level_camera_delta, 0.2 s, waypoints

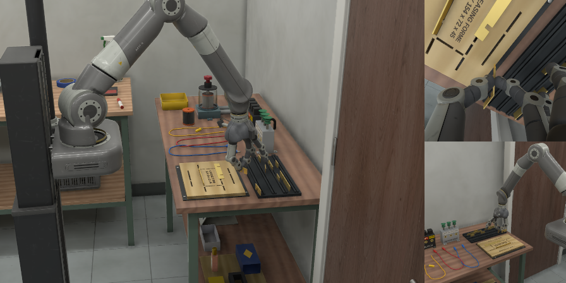R 109 840 1837, 7 100 6, 72 -9 68, 0, tips 0 -12 175, 30 94 176, 0 7 177, -30 95 176. Base. Camera 911, 0 38 93, 100 -1 0

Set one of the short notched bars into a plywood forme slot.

R482499495501482500501t500522488i500500500m500469481r500500500 B500500500
